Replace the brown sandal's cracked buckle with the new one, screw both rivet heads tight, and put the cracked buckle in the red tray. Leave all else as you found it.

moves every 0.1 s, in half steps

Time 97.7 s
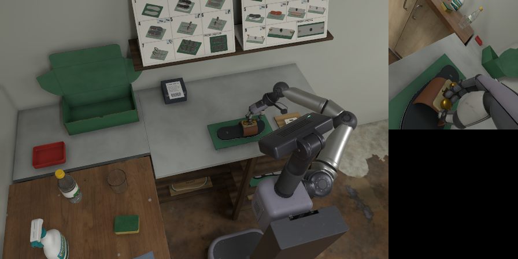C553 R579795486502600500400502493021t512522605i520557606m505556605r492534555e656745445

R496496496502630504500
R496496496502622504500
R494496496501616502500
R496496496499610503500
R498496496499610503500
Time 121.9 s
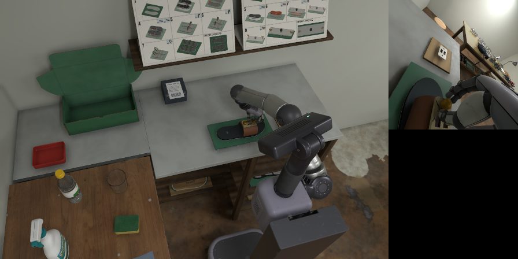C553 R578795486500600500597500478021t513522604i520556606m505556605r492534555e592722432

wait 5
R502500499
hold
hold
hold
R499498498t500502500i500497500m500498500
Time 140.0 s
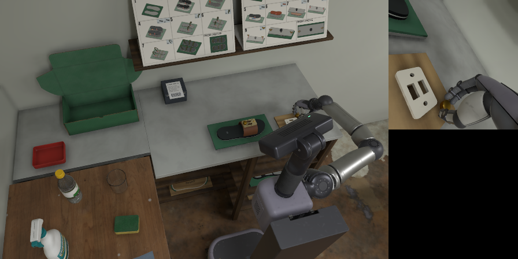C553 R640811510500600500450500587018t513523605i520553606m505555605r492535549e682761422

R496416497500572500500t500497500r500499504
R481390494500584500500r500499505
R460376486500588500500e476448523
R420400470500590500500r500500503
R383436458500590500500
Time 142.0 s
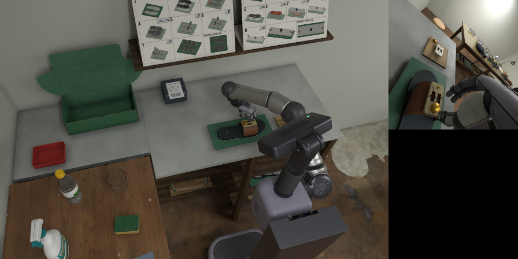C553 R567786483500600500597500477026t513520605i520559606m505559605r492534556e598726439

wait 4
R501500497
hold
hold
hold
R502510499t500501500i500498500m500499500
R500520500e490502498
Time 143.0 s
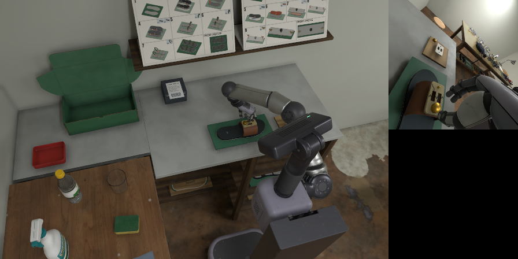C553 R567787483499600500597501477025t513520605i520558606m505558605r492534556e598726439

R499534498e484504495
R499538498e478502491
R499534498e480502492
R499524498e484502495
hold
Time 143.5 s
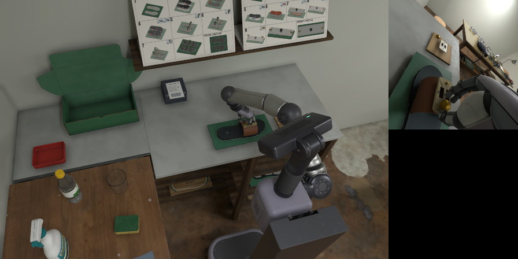C553 R567795483499600500597500477024t513521605i520557606m505558605r492534556e594727438

hold
R499500498502500499500
hold
hold
Rt500505500i500494500m500496500
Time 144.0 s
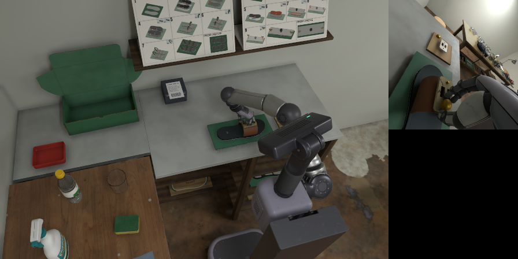C553 R567795483500600500597500477023t513521605i520557606m505558605r492534556e594727438

R501498497500498500500i500493500m500495500
Rt500505500m500495500
R499498498500496500500t500501500m500499500
R499498498500496500500t500504498i499497498m500499499r500500499
R499498498500490500500t500506498i499496498m500499499r500500497
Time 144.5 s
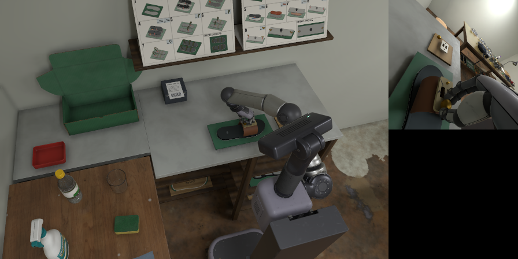C553 R567795483500600500598500480013t513526604i520551606m505553605r492534555e594727438

R499498498500468500500t500504499i499497499
R499498498500440500500t500505499i499495499m500498499
R499498498500408500500t501506499r500500498e529454472
R500498496500382500500t501507498i499494498m500497499r500500498
R500498496500368500500r500500498e569444468
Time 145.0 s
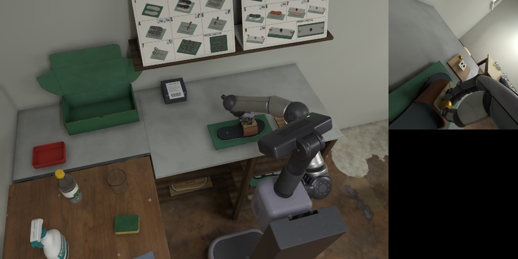C553 R567795483500600500593500537011t513527604i520550605m505552604r492534551e598720433

R500498496500362500500t500509497r500500498
R501498497500360500500t500510497i499494498m500497499r500500498e599460480
R501496497500360500500r500500498
R501498497500360500500r500501498e623488499
R501498497500362500500t500510497
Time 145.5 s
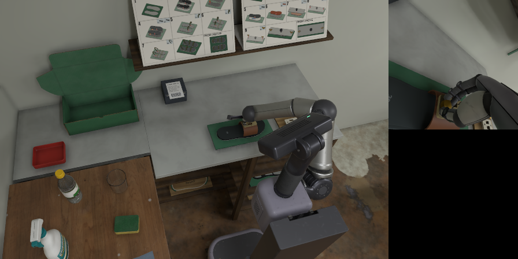C553 R567795483500600499514501599011t513527604i520550605m505551604r492534548e619712429

R501498497500364500500e637530519
R501498497501368502500
R502498499501376502500r500501499
R502498499501384502500e613598547
R501498502501390502500
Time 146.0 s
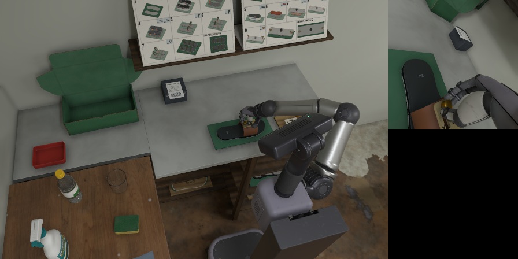C553 R567795482501600500428501570011t512528604i520550605m505552604r492536547e645722435

R501498502501390502500t501507498i499495498
R502500504500388500500t500506499i499495499m500498500
R501498502500380500500t500507498m500497499
R500498500500372500500t500508498e475584553
R500500500498364501500t500509497i499493497m500496498
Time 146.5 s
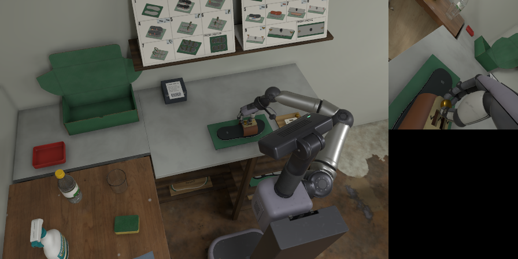C553 R568795483501600500401501490011t513528604i520551606m505552605r492536547e652744446

R498500501498360501500
R497500499498358501500
R497500499498360501500
R497500499498374501500e385520528
R496498497500392500500
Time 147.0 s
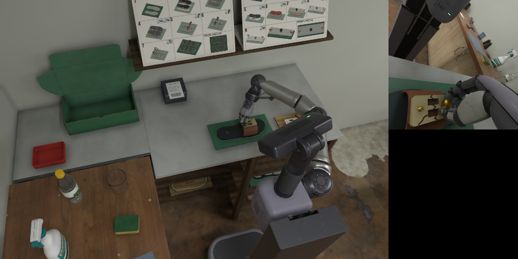C553 R567795483499600500455499411010t513528604i521551605m505552604r492536547e632752456

R498498496501428497500
R498498496501462497500
hold
R499498498t500505498i499495499m500498499
hold
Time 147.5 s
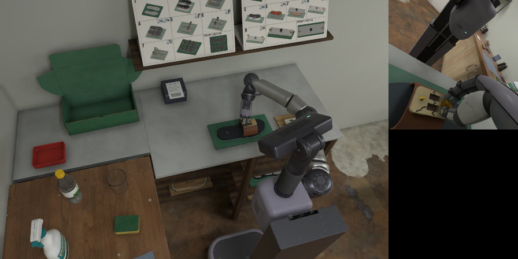C553 R567795483500600500477500403011t513527604i521550605m505552604r492536547e623753457

hold
Rt500504499i499497499m500499500
Rt500501500i500499500
R499498498500502500500t500499500i500501500m500501500
R499498498500508500500t500498500i500503500m500503500
R499498498500532500500t500497500i500503499m500504500
R499498498502562499500m500503500
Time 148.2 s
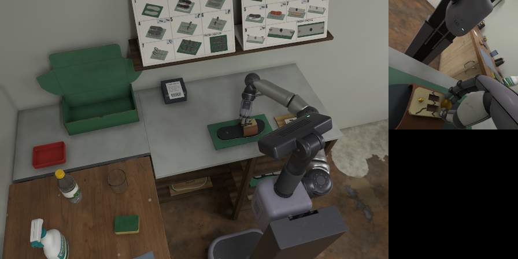C553 R567795483500600500467500406017t513525604i521553605m505555605r492536547e624753457

R501498497502596499500m500501500e591494486
R501496497500620500500i500501500m500499500
R500496496501632502500i500501500
R500494496501638502500t500499500i500502500m500500501r500499504
R499496494501640502500m500501500e592460447
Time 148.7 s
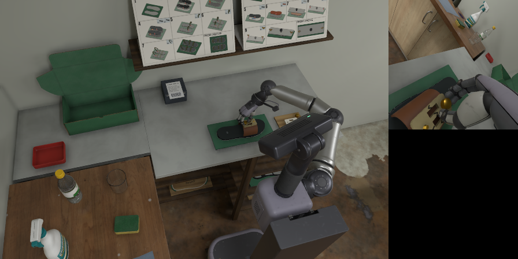C553 R568795483502600501405502468019t513523604i521555605m505555605r492535549e646749451

R497496495499638503500r500499504
R496496496500630504500i499501500m500501500r500499504
R496496496500620504500
R496496496502614504500t500499501r500499503
R497496495501610502500
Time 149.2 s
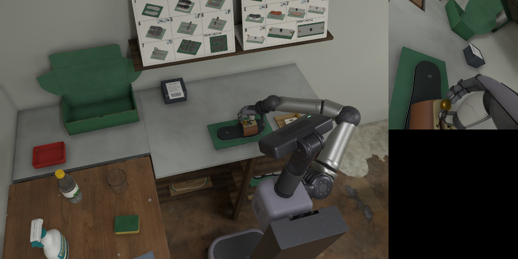C553 R567795483501600500418501557021t512522604i520557605m505556605r492534554e652732439

R498496496501610502500
R499498498501616502500r500500501
R500498500501624502500
R498498501503632501500e363446458
R496496502503638501500
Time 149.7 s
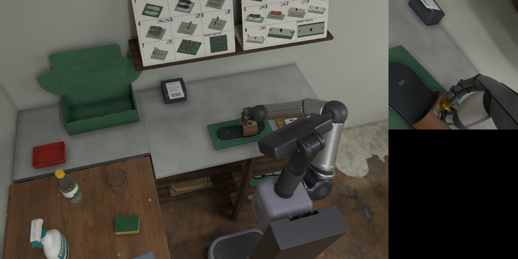C553 R568794482500600500493500600022t512522605i520557605m505556605r492534555e627711427

R496498500502640499500
R496500500500640500500e377516501
R496502497500640500500
R496502497500640500500e403546526
R496502497500638500500
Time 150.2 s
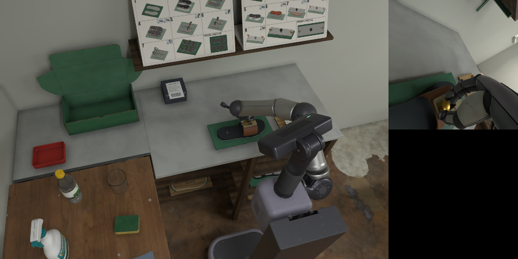C553 R567794483500600500583500555022t512522605i520557605m505556605r492534555e602713427

R496502497500636500500e432564543
R496502497500624500500
R498502496499606498500
R499500498499570498500
hold
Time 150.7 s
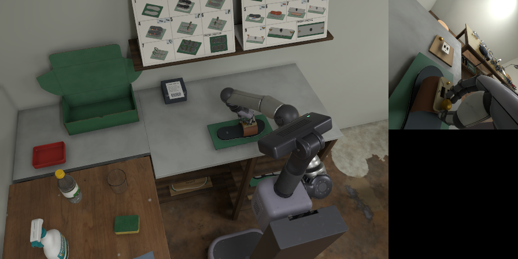C553 R567795483500600500598500480022t512522605i520557605m505556605r492534555e591725434

R501498497500512500500
hold
hold
hold
R500500500500498500500t500507499i500496500m500496500
hold
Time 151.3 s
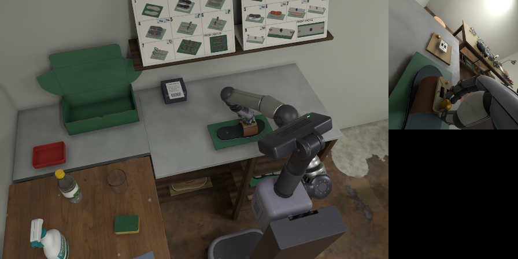C553 R567795483500600500597500478018t512524605i520555605m505555605r492534555e590726435

R499498498500498500500m500495500
R499498498500496500500t500499500i500496500
Rt501502499i499500500m500499499
R499498498501490502500t501507498i500499499m500498498r500500498
R499498498501468502500t501505499i500501500m500499499e511482490
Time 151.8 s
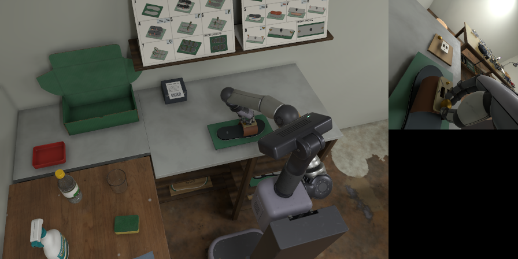C553 R567795483500600500598500482012t513527604i520553605m505552605r492534554e590726435

R499498498500440500500t500504499i500499500r500500497
R501498497502406499500t500504499i500498500m500498500e531452469
R501498497502382499500t499505498m500497499r500500498
R501498497500368500500t500506498r500500498e564438462
R501498497500362500500t500508498i499498499m500497499r500500498
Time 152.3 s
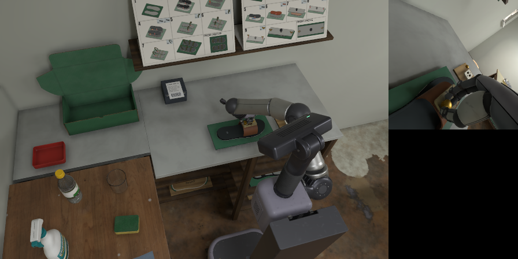C553 R567795483500600500583500555012t513527604i520552605m505552605r492534551e598716428

R501498497500360500500t500509498m500496499r500500498e595454475
R501498497500360500500t499510497i499497499r500500498
R501498497500362500500r500501498e620482499
R501498497500362500500t499510497m500496498
R502498499500364500500i500497499r500501499
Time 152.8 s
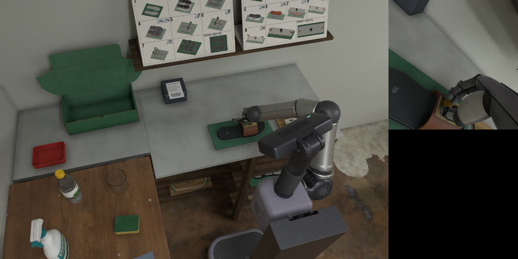C553 R567795482501600500494500600011t513528604i519552605m505552605r492534548e620709426

R502500499500366500500r500501499e647554545
R503500501501374502500
R501498502501384502500e631606562
R501498502501390502500t499508497m500494498r499501499
R501498502500390500500
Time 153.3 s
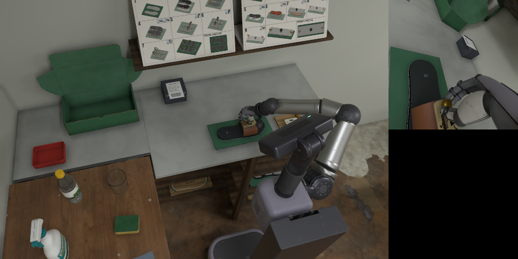C553 R567795482500600500418501557011t513529604i520552605m505552605r491536547e648726437

R501498502500388500500
R501500502500380500500
R501500502501372502500
R498500501501364502500
R498500501498360501500e418554554
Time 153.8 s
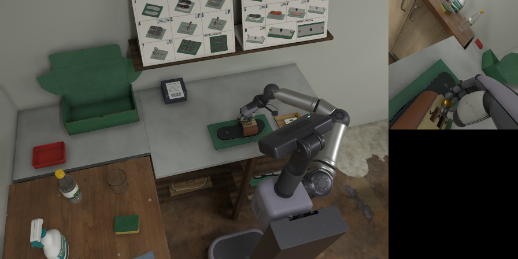C553 R568795483501600501405501470011t513529603i520553605m505552605r491536547e650746448

R497500499498358501500
R497500499497358499500t497508498i499496499
R496498497499372498500
R496498497499392498500
R496498497499428498500
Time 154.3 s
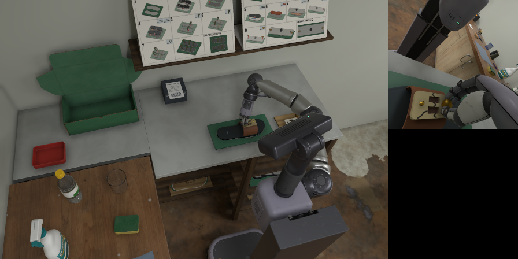C553 R568795483499600500467500405011t512529604i520552605m505553605r491536547e628752456

R496500497499462498500
hold
R498498496
Rt499505498i500499500m500495498
hold
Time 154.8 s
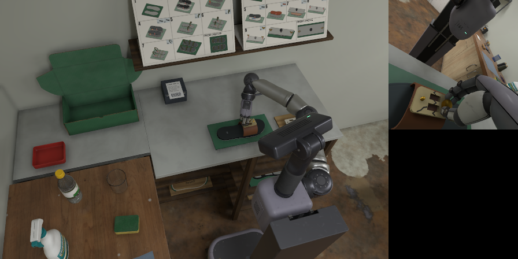C553 R567795483500600500477500403012t512528604i520552605m505552605r491536547e623752456

hold
hold
R496498497
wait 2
Rt499504499m500497499
Rt500501500i500499500m500499500
R496498497502502499500t500499500i500501500m500501500
R496498497502508499500t500497500i500503500m500503500
R498498496500532500500i500503500m500503500e531504500
R498498496500562500500
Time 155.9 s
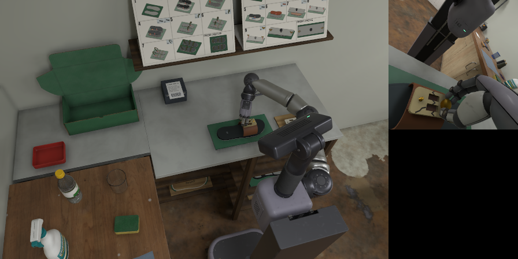C553 R567795483500600500472500404017t512525604i520555605m505555605r491536547e624752456

R501498497500596500500
R503496496500620500500t500499500m500501500r500499502
R503496496501632502500t500498500i500501500r500498505
R500494496501638502500r501498506e608470453
R498496496501640502500r501499505
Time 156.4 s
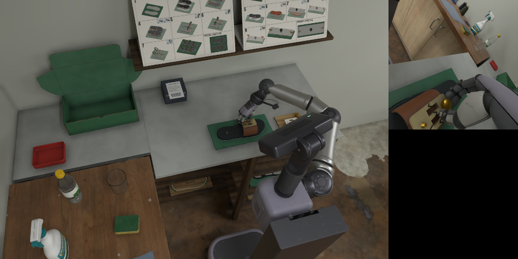C553 R567795483502600501409502458020t512523604i520556605m505556605r491534551e645748451

R497496495500638504500t500499500r500500504
R497496495500630504500
R496496493500620504500r500500502
R496496496499614503500
R496498497501612502500
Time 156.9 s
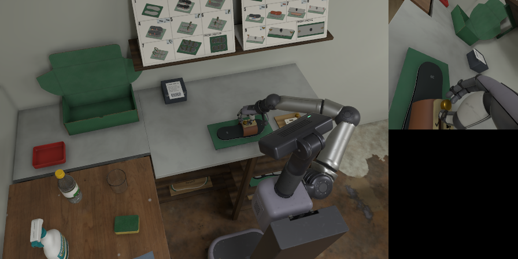C553 R567794482501600500413501550021t512523604i520556605m505556605r492534555e650730439

R497498499501614502500m501500500e379368422
R499496498501618502500
R500496500501624502500
R500496500503630501500e353452441
R498498501503636501500
